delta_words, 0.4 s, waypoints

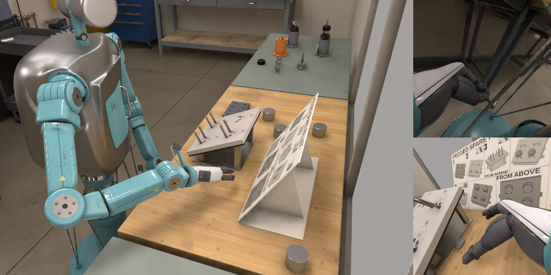R 8 703 903, 15 53 83, 97 6 -21, 96, tips 15 -12 123, 21 106 124, 4 106 125. L -296 1039 1054, -57 53 -62, -79 -15 60, 0, tips 12 -39 124, 21 -45 124, 4 -55 126. Base. Camera 1620, -1 53 85, 100 3 0

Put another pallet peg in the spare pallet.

R right 0 tipaway 0 L left 1 near 9 tipnear 1 ccw 3t503493498i500499500m500505498
